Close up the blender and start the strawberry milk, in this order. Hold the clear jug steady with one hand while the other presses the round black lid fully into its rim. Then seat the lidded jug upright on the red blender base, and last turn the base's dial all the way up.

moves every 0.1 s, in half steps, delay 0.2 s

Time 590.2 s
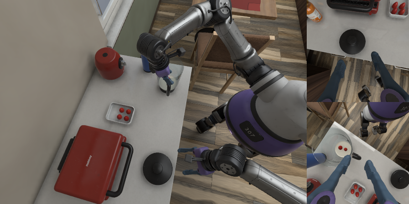C567 R514643336535593509509506401039e557599384 L524668250446584499485491598070e622608208

R491578485517518481500 L430550474491512526500
R497570486513516483500 L437544479492510524500
R500552490510510488500 L454534484493508518500
R501532494507506493500 L470520489496504511500
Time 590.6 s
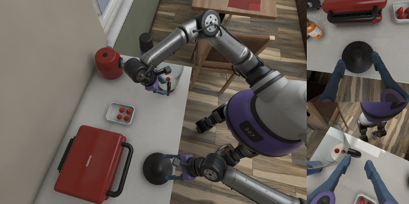C567 R510660332551585514497518402039e548606372 L508679244431572499496497600070e616618208

R502514498504504497500 L485508495
L496502499498500502500
R500500500
hold
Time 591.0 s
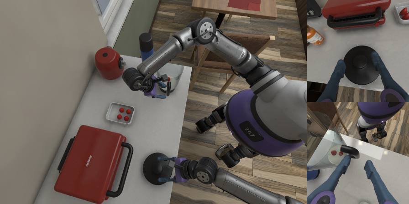C567 R510666331556582515494522403039e544610368 L503683242426567499498500600070e613623209

hold
R502504502 L498504498
R507510503 L496510499
R513518504 L494518501
R517522505 L492526501
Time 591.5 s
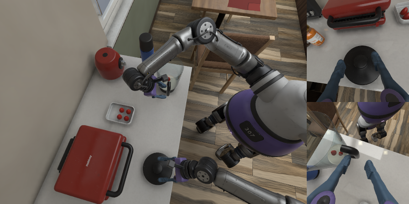C567 R510666331555582515494522403039e544610369 L502684242426567499498500600070e613623210

R519528505 L490532502
R520530507 L488532500
R520530507 L490532500
R517526505 L492528499
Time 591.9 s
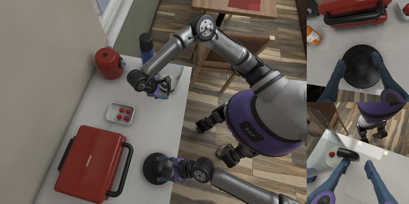C567 R514671332555582515494522403039e545610372 L501689242426567499498500600070e611627211

R513518504 L494522501
R509512502 L494512501
L498506500
L500502500
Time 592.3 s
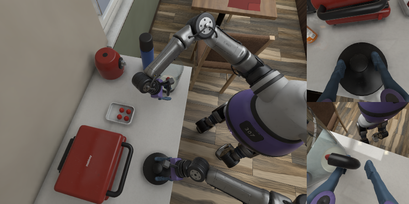C567 R517677333555582515494522403039e545611376 L499695242426567499498500600070e609631212

R500500500
hold
R500500500500500500461 L500500500500500500460
L500500500500500500460
L500500500500500500460
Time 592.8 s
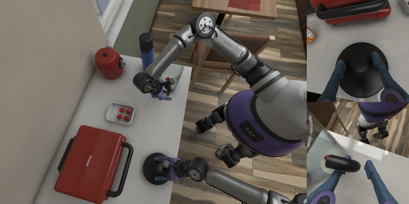C567 R518678334555582515494522403039e545611376 L498696242426567499498500600070e608632212

hold
L500500500500500500460
L500500500500500500490
L500500500500500500490
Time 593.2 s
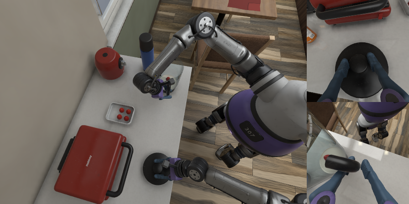C567 R518678333555582515494522403018e545611376 L498696242426567499498500600049e608632212

L500500500500500500490
R500498500
R500490500502502500500
R498480498502504500500
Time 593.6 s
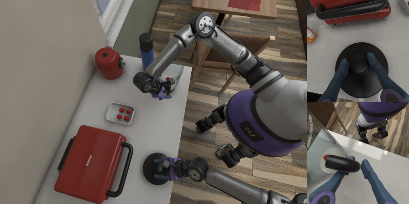C567 R518678334555582514494521402018e546611377 L498696242426567499498500600049e608632212

R495472493504512499500
R490470488508520499500
R483474483508526499500
R478484482508532499500
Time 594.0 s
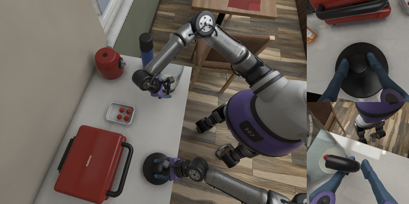C567 R517675333556582510489519402017e546611378 L498696242426567499498500600049e608632212

R478492480506536499500
R478494480506536499500
R478494480506536499500
R478494480506536499500
